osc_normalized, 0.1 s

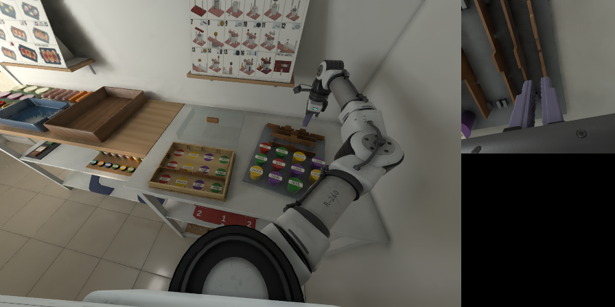R 834 -302 93, 0 1 -100, 95 -32 0, 10. Base. Camera 248 5 532, 65 4 -76, 6 -100 0

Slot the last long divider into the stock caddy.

[0.002, -0.003, -0.003, 0.000, 0.000, 0.000, 0.82, 0.000, 0.000, 0.000]
